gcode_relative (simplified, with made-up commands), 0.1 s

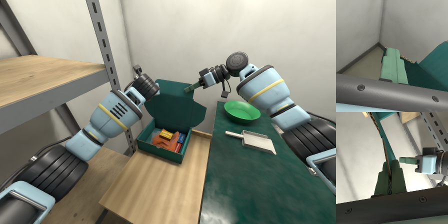R 702 -167 281, 29 77 -56, -84 49 24, 3. L 774 25 245, 86 7 -51, 9 -100 0, 0. Base. Head -8 36. Camera 218 -12 524, 80 -11 -59, -14 -99 0

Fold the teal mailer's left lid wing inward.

T1 G91 G1 X0.0 Y0.0 Z0.0 A0.0 B0.0 C0.0 S3.2
T2 G91 G1 X11.1 Y0.5 Z-1.1
